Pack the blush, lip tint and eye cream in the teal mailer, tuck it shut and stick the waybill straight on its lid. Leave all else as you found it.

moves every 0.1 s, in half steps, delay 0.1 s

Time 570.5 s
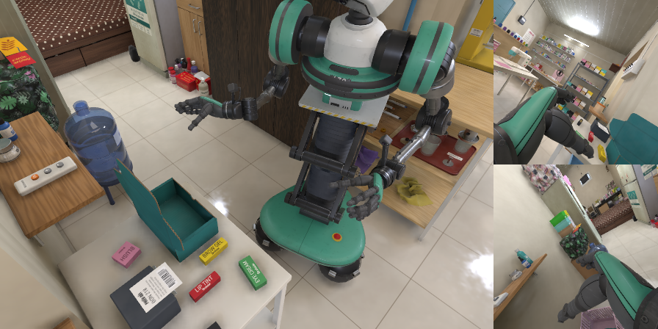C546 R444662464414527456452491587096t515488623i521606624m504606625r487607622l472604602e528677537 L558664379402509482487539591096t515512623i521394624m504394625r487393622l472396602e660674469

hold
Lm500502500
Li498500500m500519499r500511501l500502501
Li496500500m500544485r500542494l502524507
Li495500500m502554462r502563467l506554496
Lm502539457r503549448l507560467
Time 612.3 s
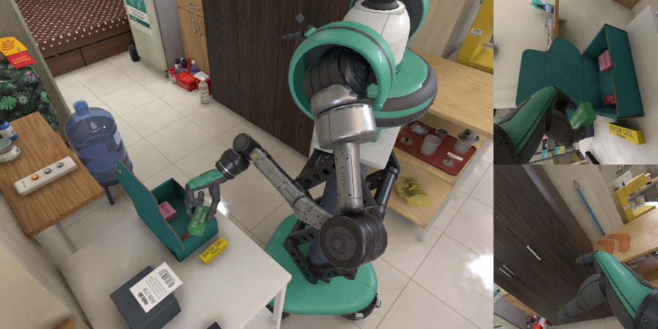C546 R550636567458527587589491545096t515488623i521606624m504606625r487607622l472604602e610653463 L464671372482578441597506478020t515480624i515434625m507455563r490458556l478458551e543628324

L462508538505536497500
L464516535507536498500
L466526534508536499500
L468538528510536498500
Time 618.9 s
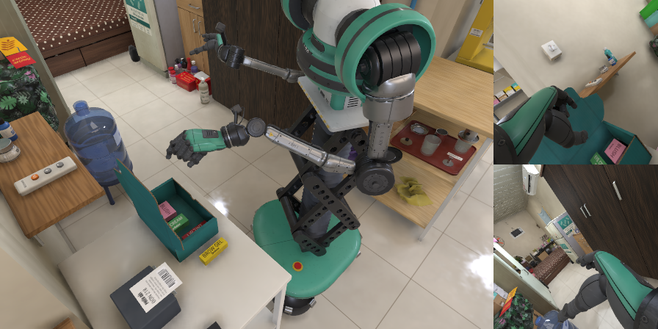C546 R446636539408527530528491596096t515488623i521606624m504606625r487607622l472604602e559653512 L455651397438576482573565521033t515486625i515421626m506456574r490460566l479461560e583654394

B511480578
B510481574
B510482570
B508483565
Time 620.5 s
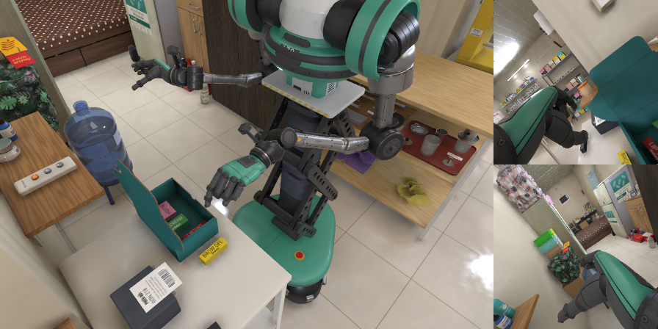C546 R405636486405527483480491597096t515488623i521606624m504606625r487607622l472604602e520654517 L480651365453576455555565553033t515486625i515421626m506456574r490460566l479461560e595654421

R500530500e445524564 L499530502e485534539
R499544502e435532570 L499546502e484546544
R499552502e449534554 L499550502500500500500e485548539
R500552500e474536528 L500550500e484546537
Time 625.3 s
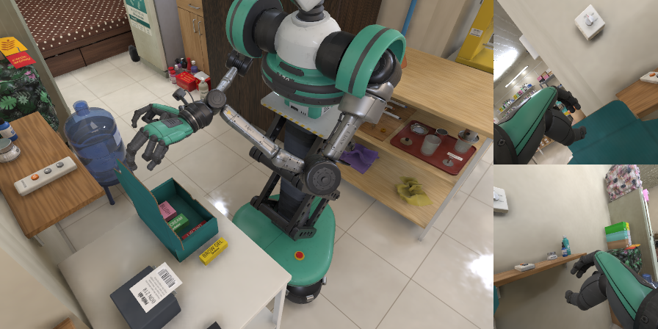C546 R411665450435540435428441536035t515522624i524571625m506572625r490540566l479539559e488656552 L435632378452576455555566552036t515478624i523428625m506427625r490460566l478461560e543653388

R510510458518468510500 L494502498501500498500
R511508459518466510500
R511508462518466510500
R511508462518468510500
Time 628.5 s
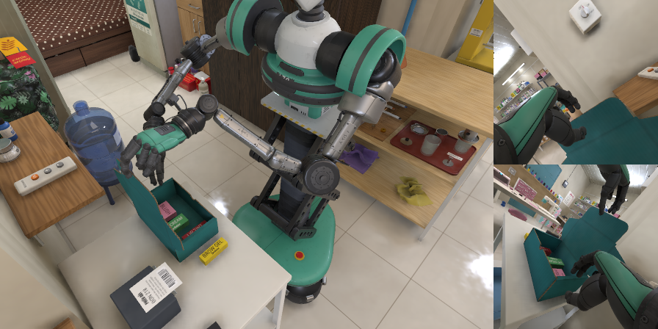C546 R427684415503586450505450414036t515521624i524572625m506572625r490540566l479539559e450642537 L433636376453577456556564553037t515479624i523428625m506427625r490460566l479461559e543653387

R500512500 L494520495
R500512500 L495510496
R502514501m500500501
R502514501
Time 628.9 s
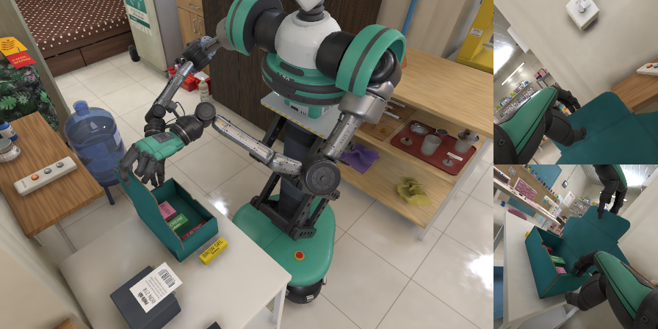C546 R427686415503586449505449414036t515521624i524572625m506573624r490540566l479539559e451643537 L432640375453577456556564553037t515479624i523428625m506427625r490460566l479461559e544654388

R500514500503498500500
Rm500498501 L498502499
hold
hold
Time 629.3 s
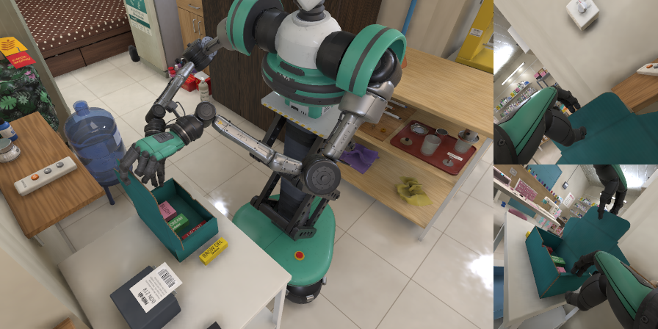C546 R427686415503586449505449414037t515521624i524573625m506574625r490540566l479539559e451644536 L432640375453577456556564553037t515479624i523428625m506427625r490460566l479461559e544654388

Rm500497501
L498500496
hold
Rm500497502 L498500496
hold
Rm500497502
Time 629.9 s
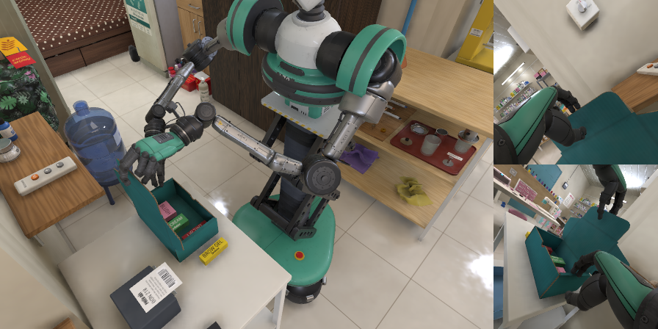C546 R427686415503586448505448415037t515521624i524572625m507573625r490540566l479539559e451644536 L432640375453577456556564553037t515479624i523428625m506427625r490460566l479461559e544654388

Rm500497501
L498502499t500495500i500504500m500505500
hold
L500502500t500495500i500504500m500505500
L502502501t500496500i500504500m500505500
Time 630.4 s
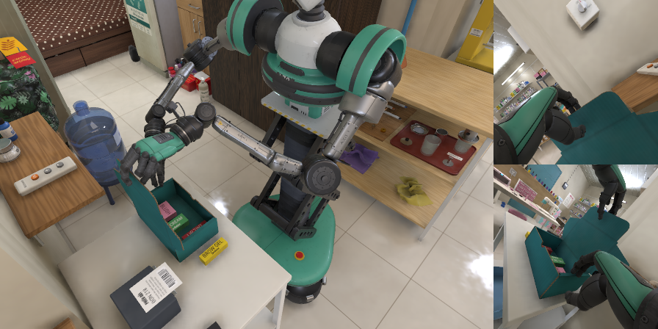C546 R427686415503586448505448415036t515521624i524572625m507573626r490540566l479539559e451644537 L432640375453577456556564553027t515474624i523431625m506432625r490460566l479461559e544654388

Rm499497500 L502502501t500496500i500504500m500505500
Rm499496500 L502500501t500496500i500504500m500505500
L502500501t500496500i500504500m500505500
Lt500496500i500504500m500505500
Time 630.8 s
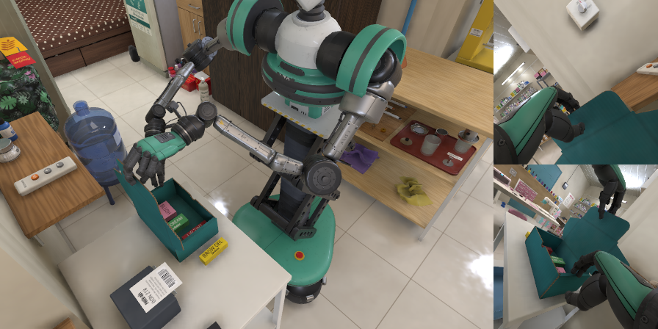C546 R427686415503586448505448415036t515521624i524572625m506573625r490540566l479539559e451644537 L433640376453577456555564553017t515469624i523437625m506439625r490460566l479461559e544654388

L500502500t500496500i500504500m500505500
L502502501t500496500i500505500m500505500
L500502503t500496500i500505500m500505500
L500502503t500496500i500505500m500506500
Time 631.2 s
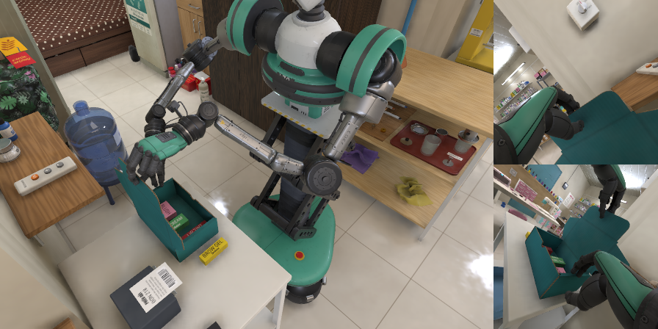C546 R427686415503586448506448415036t515521624i524572625m506573625r490540566l479539559e451644537 L433640376453576456555564553006t515465624i523442625m506444626r490460566l479461559e545655388

Rm500496501 L505504504497500503500t500496500i500505500m500501499
L512510510489500509500t500497499i500502499m500502498
L515516516485500514500t501489496i499505498m500506497r500500498l500500498
L517520517484500515500t502483493i498509496m499510495r500500497e534518497
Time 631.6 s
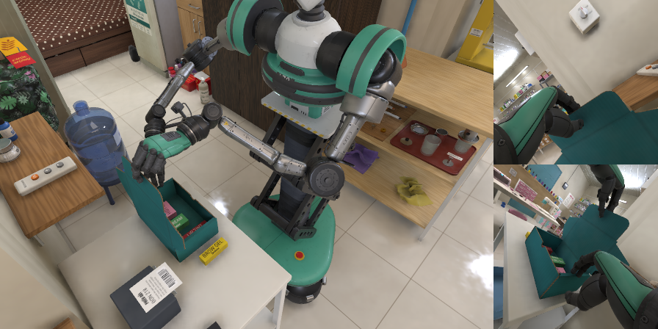C546 R427686415503586448506448415036t515521624i524572625m506573626r490540566l479539559e451644537 L435641378449571451551571549002t515462624i524444625m506445625r490460566l479461559e548657388

Rm500496500 L517524514483500517500t502482493i498510496m499511495r500500497l501500497e537516497
L517526514482500518500t502484494i498510496r500500497e536516501
L515528513483500517500m499511494r500500497l501499498e534516503
L514532512484500515500t502486495m499512494r500500497l500500498e529516503
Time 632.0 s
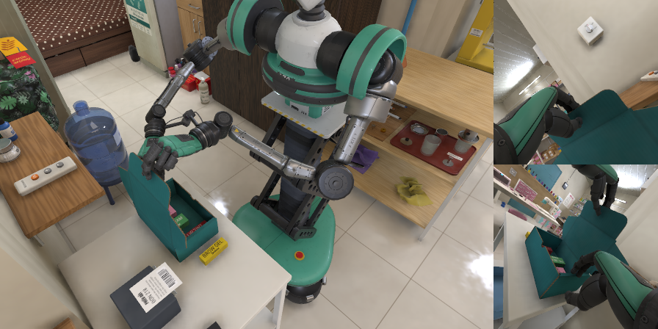C546 R427686415503586448505448415036t515521624i524572625m506573626r490540566l479539559e451644536 L439643382441558444542581540000t515459623i524444625m506446626r490460562l479461556e554660388

L512536510485500514500r500500497l500500498e526514504
Rm500495500 L509540508485500514500e523510504
L506544505484500515500t502489496i498511496m498514493r500499497l500499498e519508503
L503548503483500517500e516506503
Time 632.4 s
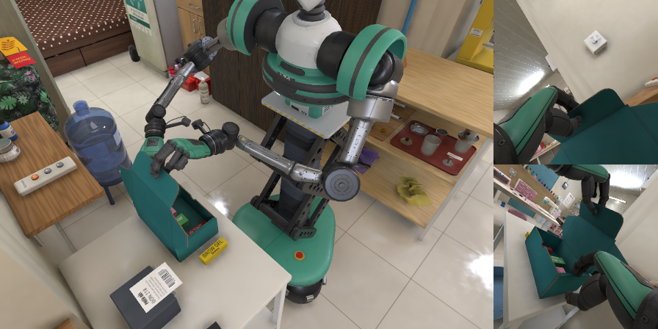C546 R427686415502586448505448415037t515521624i524572625m506573626r490540566l479539559e451644536 L442646385435544439532590530000t516456622i524444625m507444626r490460559l479460554e559662389

Rm501495499 L500542500487500512500
Lt502488495r499499499l500499499
L497512495
R502514501 Lt502486494i498508497m500511494r500499499l500499499
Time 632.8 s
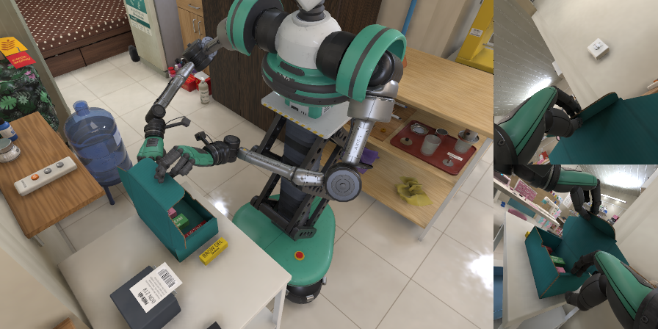C546 R427686415503586448505448415037t515521624i524572625m507573625r490540566l479539559e451644536 L443651386431534436525594523000t515460623i523446625m505446625r490459557l478459552e562663389

Rm499494500
hold
L498512496t501492497i499504498m500506497
L501520498t500500501i501500500m499500500
L503528500t500501500i500499500m500499500
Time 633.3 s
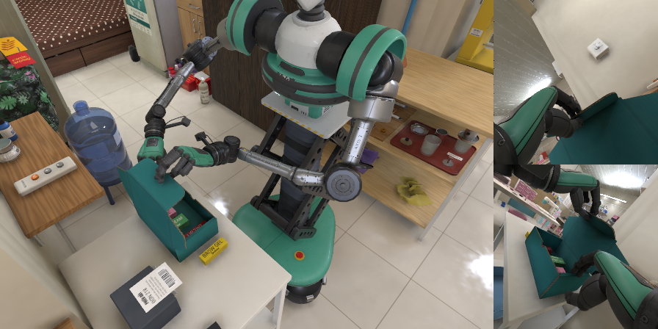C546 R427686415503586448505448414036t515521624i524572625m506573625r490540566l479539559e451644537 L443652386431534436525594523000t515460624i524445625m506445626r490458556l478458551e562663389

L503530500t500502500i500499500m500499500
L503528500t500502499i500499499m500499499
L502528501t500503500i500499499m499499499
Rm500494500 L502528501t500510500i500493500m500492499r500500503l500501503
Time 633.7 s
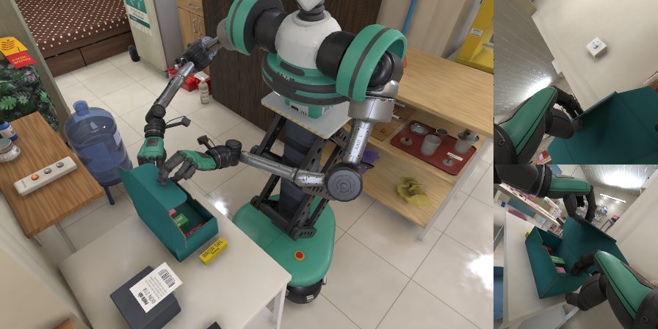C546 R427686415503586448505448415036t515521624i524572625m506573625r490540566l479539559e451644537 L444656387431534436525594523007t515463623i524442625m506441626r490458556l478458551e563664390

L503528500t500518501i500486500m500486499r500501504
L501528498t500514500i500484499m501486498r500503504l501502506
L498528496t500507500i499489499m501491498r500501505
Rm500494499 L494526495t500501500i498495499r500500504l500500503
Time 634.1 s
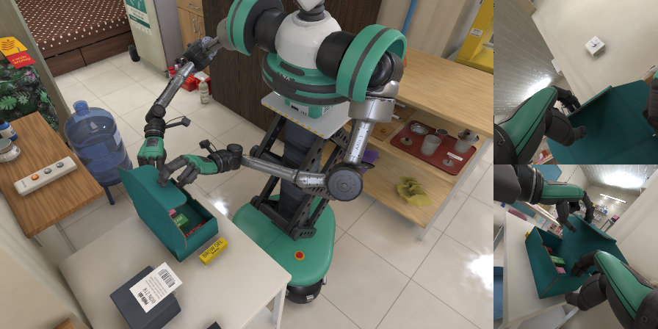C546 R427686415503586448505448415036t515521624i524572625m506573625r490540566l479539559e451644537 L445661387431534436525594523040t515479624i524424625m506423625r490460561l479460556e564665391

L492528493r500499503l500500502
L494522492i499503500m501505499r500500502
L495514493i500505501m501508500r500500502
L500506500i500506501m500510500
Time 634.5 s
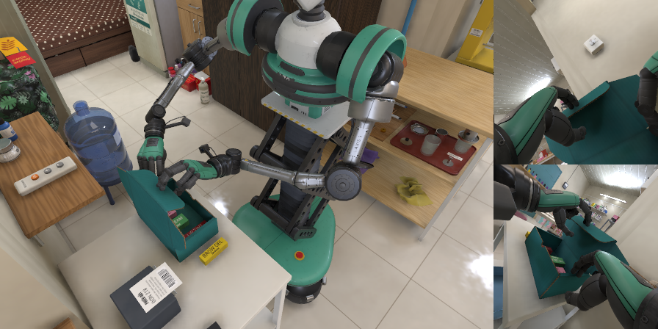C546 R427686415503586448505448414036t515521624i524572625m506572625r490540566l479539559e451644536 L444665386431534436525594523044t515479624i523421625m507419624r490460565l479461559e563665392

L511498509i500507501m500511500
Rm500494500 L520494517i500506500m499510499
L523490522i500505500m499508499
R502508501 L525488526500500500500m499506499
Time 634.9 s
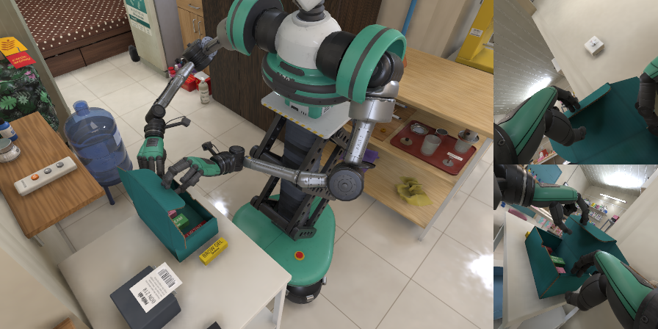C546 R427686415503586448505448415036t515521624i524572625m506573625r490540566l479539559e451644537 L448663390432534436525594524036t515479624i523428625m506428625r490460566l479461559e566666392

R502496501 L526488525i501500500e514502499
R500482500 L523490520503500500500m500503500
R498466499m500498500 L521490513510504498500m500499500
R500462500500502497500m500504500 L523492507517508496500m500496501
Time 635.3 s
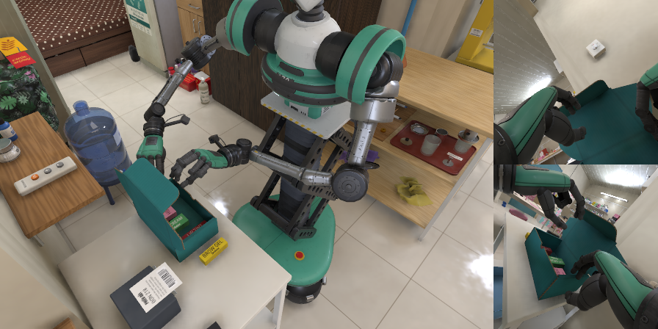C546 R427682415503586450505450414033t515521624i524572625m506567625r490540566l479539559e449641537 L453661394431537438526593526034t515479624i524428625m506432624r490460566l479461559e570667392

R499468502498506493500m500505500 L530492499522510495500
R495468503496512486500m500504500 L535492490526512494500
R490462505494516482500 L538496477531514492500
R485456505493518478500 L540498463533514492500
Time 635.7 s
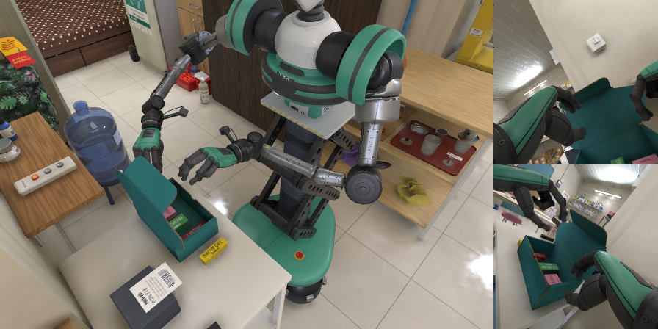C546 R427676415506585448496448415036t515521624i524572625m506572625r490540566l479539559e449638539 L458660393429548450532587538035t515479624i524428625m506428625r490460566l479461559e576666390

R479452506492522475500 L541500449533514492500
R474450506492522472500 L537500435533514492500e562452445
R467450508494522474500 L534500424533512492500e561440441
R462454507495522472500 L527496416535512493500e555434445
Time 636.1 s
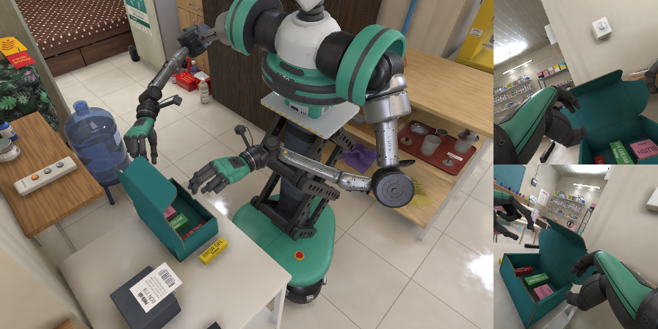C546 R421664417514580441471447421036t515521624i524572625m506572625r490540566l479539559e447631543 L467661380428564474543571556036t515479624i524428625m506428625r490460566l479461559e593655377

R461456506495524472500 L520490415535512493500e548428447
R458464503498522472500 L514486412535512493500e537426450
R455468501498522472500 L509480410536510494500e528426455
R454476495498522472500 L500480411535510496500e515430461
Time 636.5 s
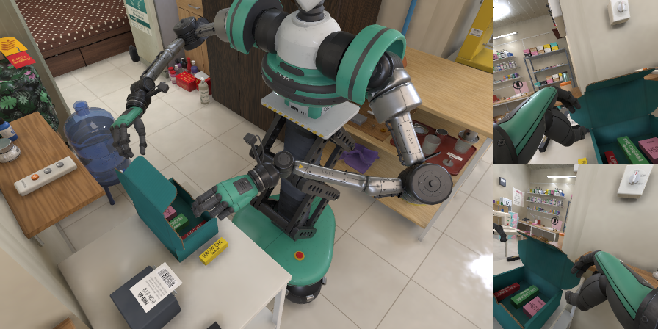C546 R413656417520575436448453429036t515521624i524572625m506572625r490540566l479539559e444625543 L471659363430571498551552568036t515479624i524428625m506428625r490460566l479461559e602640367

R455482491499520470500 L493478415534510497500
R459490486499518470500e487504478 L489480427535508499500
R466500481499518470500 L486488443534508500500
R477508478499516470500 L481496460530506502500
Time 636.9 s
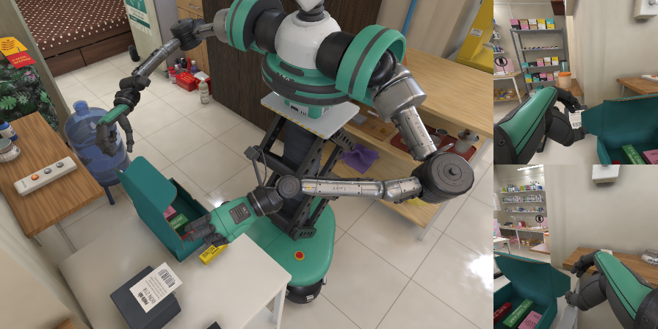C546 R404653414527569432430466438036t515521624i524572625m506572625r490540566l479539559e442626539 L468656348432570520557534575036t515479624i524428625m506428625r490460566l479461559e601629361

R487514475501514472500 L478504473529506503500
R494516476500512476500 L476510485529506503500
R501516480498508480500 L480512493523504504500
R503512487498506487500 L487508500514502502500
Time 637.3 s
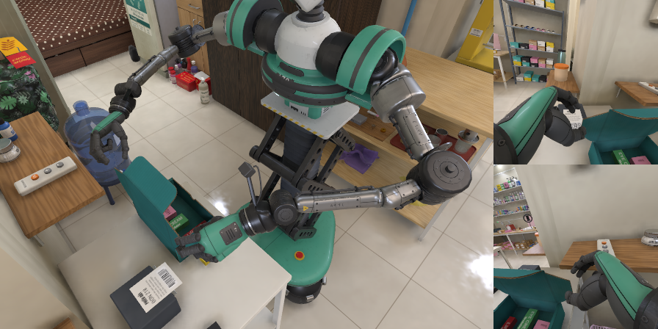C546 R403656409534563430420480444036t515521624i524572625m506572625r490540566l479539559e441630534 L464657345431563536559521578036t515479624i524428625m506428625r490460566l479461559e596627358

hold
R500500500 L499500502
hold
hold
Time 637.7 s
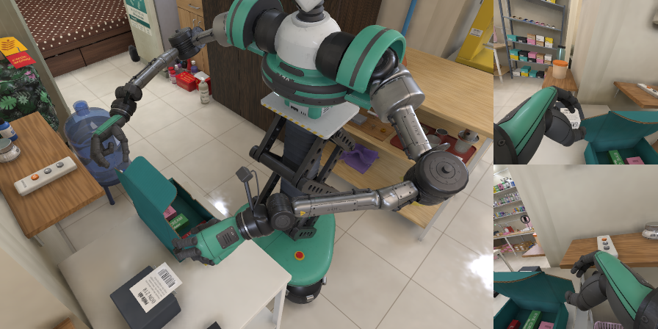C546 R403657408534561429418481445036t515521624i524572625m506572625r490540566l479539559e441631533 L463657345431562538559519578036t515479624i524428625m506428625r490460566l479461559e595626358

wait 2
L502498504
hold
L502500501
hold
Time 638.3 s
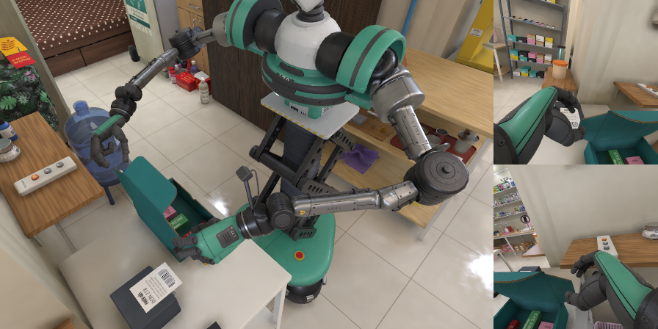C546 R403657408534562429419481445036t515521624i524572625m506572625r490540566l479539559e441631533 L463657345431562537559519578036t515479624i524428625m506428625r490460566l479461559e595627358

hold
R502506489501500498500 L492510503503500500500
R504510477503500497500 L485520505504500498500
R505514473503500497500 L479526506503500497500
R506516474504500498500 L478524505
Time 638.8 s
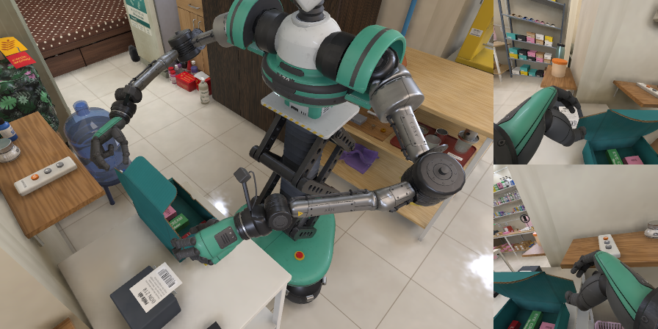C546 R404658406534562429418483445036t515521624i524572625m506572625r490540566l479539559e440632531 L462659346431562539560517578036t515479624i524428625m506428625r490460566l479461559e593628358

R507516477 L478522510501500498500
R508512481 L481518510
R506508490 L489510507
hold
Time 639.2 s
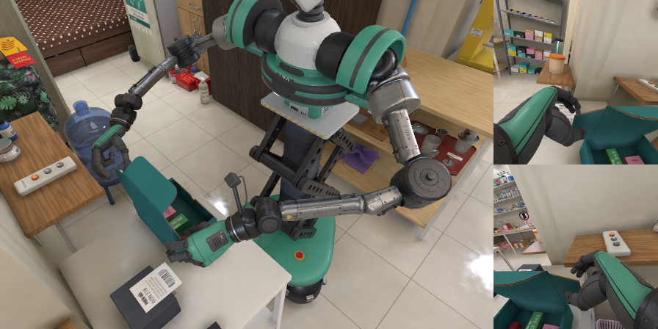C546 R405661401535563430418484445036t515521624i524572625m506572625r490540566l479539559e440636526 L457665348432562539560516578036t515479624i524428625m506428625r490460566l479461559e588632359

hold
R502500501
Rt500503500i500498500m500497500 Lt500497500i500503500m500503500
Rt500505500i500495500m500495500 Lt500495500i500505500m500505500
Rm500495500 Li500505500m500505500
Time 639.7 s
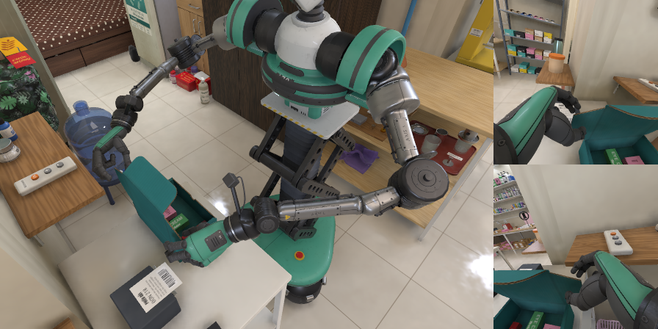C546 R405662401535563430418484445035t515522624i524572625m506571625r490540566l479539559e440636526 L457665348432562539560516579034t515478624i524429625m506429625r490460566l479461559e588632359

Rt500504500i500495500m500495500 Lt500496500i500506500m500505500
Rt500504500i500495500m500495500 Lt500496500i500506500m500505500
Ri500495500m500495500 Li500506500m500505500
Rt500504500i500495500m500495500 Lt500496500i500506500m500505500
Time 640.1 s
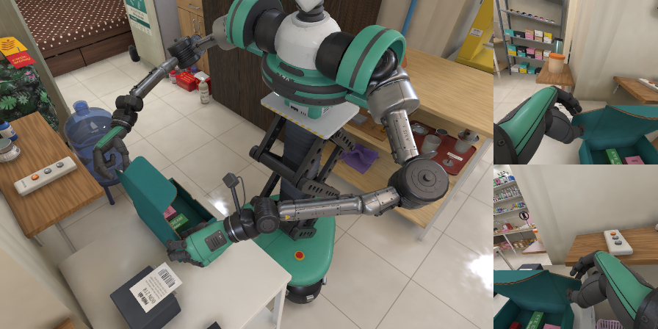C546 R405662401535563430418484445021t515528624i524564625m506564625r490540566l479539559e440636526 L457665348432562539560516579020t515472624i524437626m506437625r490460566l479461559e588632359

Rt500504500i500495500m500495500 Lt500496500i500506500m500505500
Rt500504500i500495500m500495500 Lt500496500i500506500m500505500
Rt499504500i500495500m500495500 Lt500496500i500506500m500505500
Rt499504500i500495500m500495500 Lt500496500i500506500m500505500
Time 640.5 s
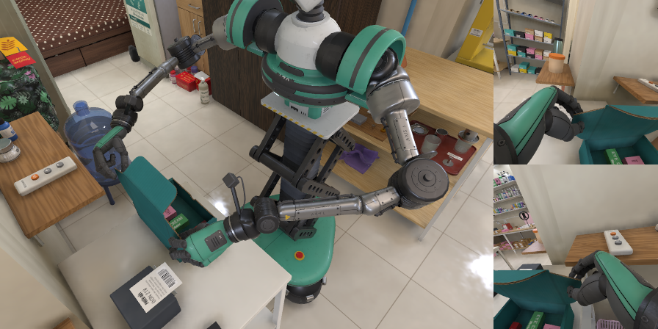C546 R405662401535563430418484445010t516533624i524558625m506557625r490540566l479539559e440636526 L457665348432562539560516579008t515467624i524445626m506443625r490460566l479461559e588632359

Rt500504500i500495500m500495500 Lt500496500m500505500
Rt500504500i500495500m500496500 Lt500495500m500504500
Rt500505500i500496500m500497500 Lt500498500i499504499m500501500
Rt500502499i499498499m500498499 Lt500494498i498506498m500502498r500500499
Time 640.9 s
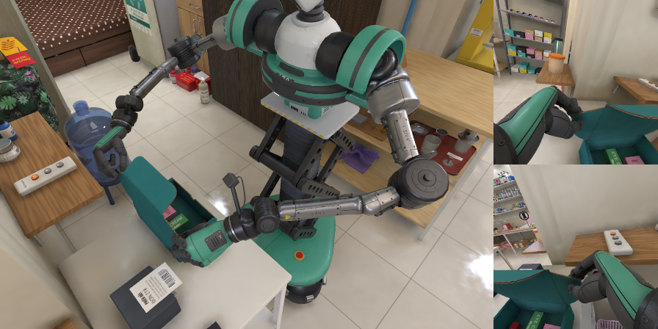C546 R405662401535563430418484445001t515536625i524553626m506552626r490540566l479539559e440636526 L457665348432562539560516579001t515464625i525448626m506448626r490460566l479461559e588632359

Rt501507497i499497498m500496497r500501498l500500499 Lt501489496i498508497m500504497r500500497l500500497
Rt501512495i498495497m499494496r500500497l500500497 Lt501487495i498508497m500505497l501500497
Rt501513496 Lt501486495i498508497r500500497
R502500501500502500500i499495498r500500497l501500497 L502500501500498500500i497508497r500500497l501499498
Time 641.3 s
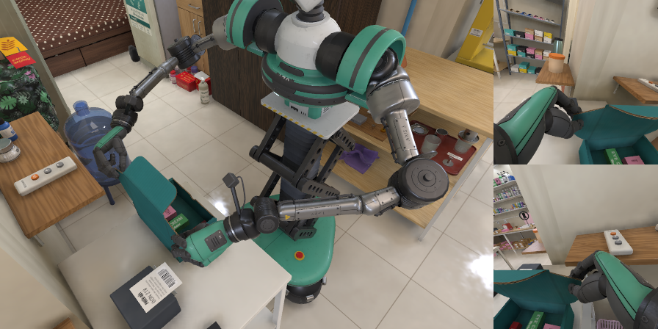C546 R405662401535563430418484445000t515538624i523552625m506551625r491540564l479539557e440636526 L456665348432562539560516579000t515463624i525450626m506449624r490460563l479460556e588632359

R508500507504512495500r500500497 L505500510502488494500t501487496l500500498
R515500510508526494500m500494497r500500497l501501498 L510502516505474491500r500500497l500500498
R519498511508532494500r499500497l500500498e516516511 L513502519506468490500
R521498510509534492500e517524504 L512502520508466491500m499505498r500499497l500499498
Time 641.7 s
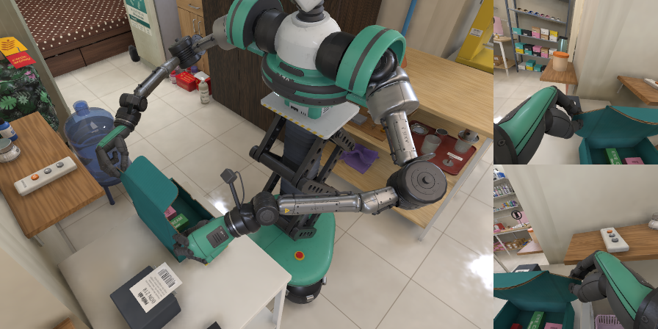C546 R407662402530564429413488452000t515538624i524551625m506552625r491540561l480539555e442637527 L458665349431564534553512584000t515463624i524450626m507449625r491460560l479460554e589636361

R520498507508534491500t502511496m499492496r500501497l500500498 L507502522509466492500
R521500503506534490500 L506504524509466492500
R523498501506532487500 L505504525512468492500t503487496m500507497r499499499l500499498
R525498498507532485500t504510497i499497499r499501499l500501499 L502504525515468492500e468522512
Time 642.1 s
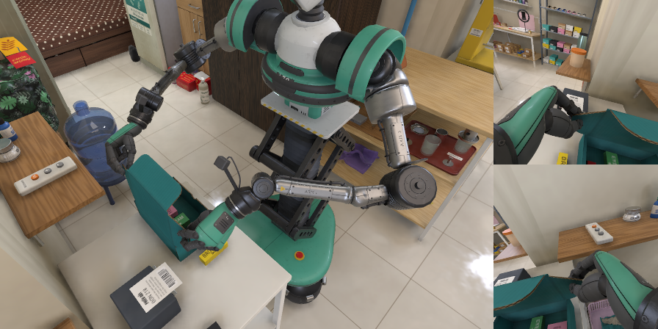C546 R410662404516567428403496474000t513539624i524551625m506554626r490541558l479540552e445642528 L460665352428567520531504595000t514463624i524451625m506447625r491459558l479459552e588643365

R527500497506532484500 L499504528516468493500e464520511
R526500494504530483500 L497504529516470493500m499508496r500499499
R526500491503530481500i499496498m500490495r500501499l500501499 L494506529518470494500
R526498491503530481500 L492506528517470496500
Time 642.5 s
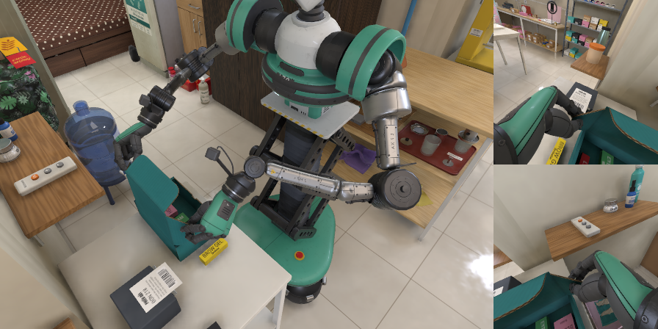C546 R414662405506569428400509500000t514539624i524552625m506553625r490541557l479541551e449650520 L461665357428569510505491599000t515463624i524451625m507448625r490458556l478458551e579648368

R526500491502530483500 L494508526518470497500
R525500490500528482500t503511496m498493497r500501499e508518457 L492508525518470500500m499505497r500499500
R523500488496528480500 L491510526520470501500
R523500488494530482500 L489510525519470503500
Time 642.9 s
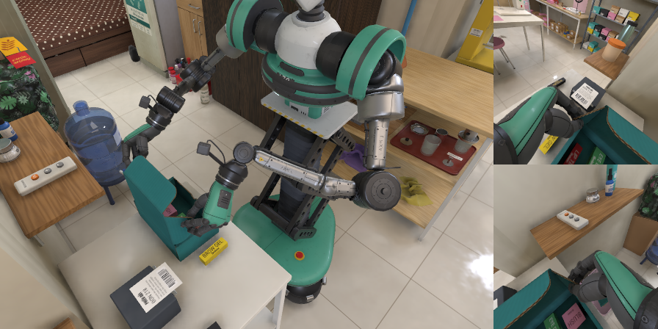C546 R418662404498569427405521522000t515538624i524552625m506552625r490543556l478541551e451654512 L460665361427568502483479596000t515463625i524451625m507449624r490457556l478458551e571652373

R523502488495530485500 L488510524516470503500
R523502485493530489500 L488512524512468505500
R521502484492532491500 L486512522509468505500e458512527
R521502484492532491500 L486514522509468505500t503486495i498506498m499506498e459510526
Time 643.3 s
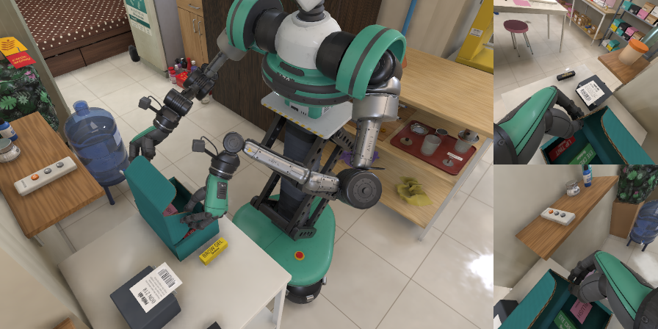C546 R421663402486566426415531543001t515537624i524552625m505553625r490543556l478541550e455659503 L459665364425565491462469587000t515464625i524451625m507448624r490457556l478458551e562656378

R525506487490528494500 L489518525506472508500
R526512494486524498500 L495524527502476513500
R531524503480514504500e526518522 L507534529497486519500e518532537
R535534514475506510500e525518553 L517544533490494523500e546542542
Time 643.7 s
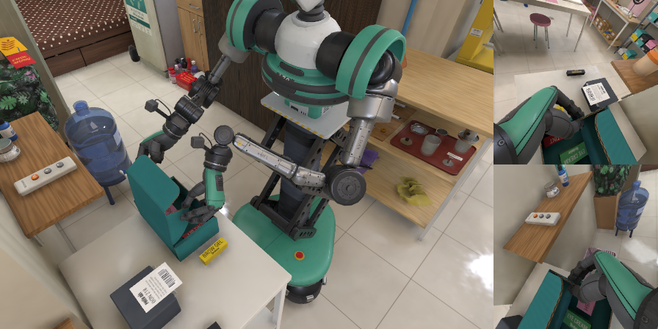C546 R425664402471560425426536557002t514536624i524552625m505554626r490543556l478541550e461662500 L458666368423559476448464577001t516464624i524450626m507447625r490457556l478458551e560660384

R534542519475498510500e528518569 L521552531490502523500e562544545
R530550518478492507500e538520569 L519556524492506522500e567538542
R522554514479486509500t504514495i499496499m500489494e547516572 L516560519492512519500e572528538
R516552511481484510500e545510570 L514558515490516518500m498509495e572520530
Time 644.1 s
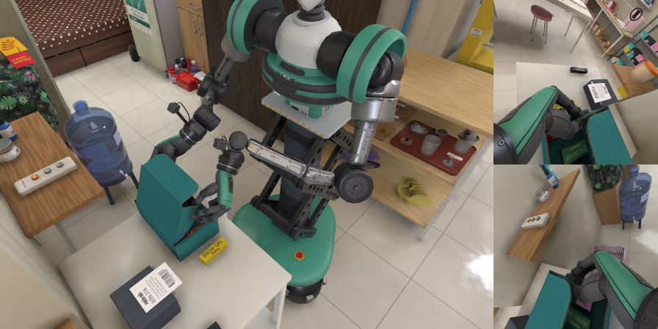C546 R431672406466544416423538551002t514536624i524552625m506555627r490543556l478541550e468666515 L463674373415543471454462580001t515464624i524450626m507446626r490457556l478458551e573667393

R513534506489486507500e528504545 L508538509495514512500e548510518
R508514499496492502500 L500518506499508504500
hold
R504504493
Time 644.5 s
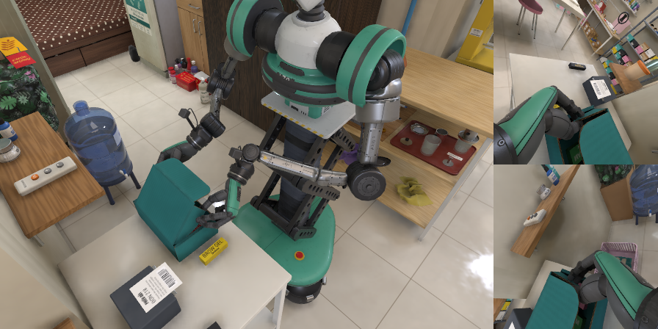C546 R432677408469536412418537544003t514536624i524553625m507555626r490543556l478541550e472667521 L465679374410536474461463584002t514465624i524449626m506445626r490457556l478458551e579669395

Rt503510497i498496499m499491496 L497508503503502500500
R502504494500490497500t501503499i499499500m500497499 L496508505503498500500
R502504494500482497500t500499500i500501500m500501500e500496516 L495506506503492500500e485510527
R501502496501480498500t500499500m500501500 L495506506503488500500e482514537
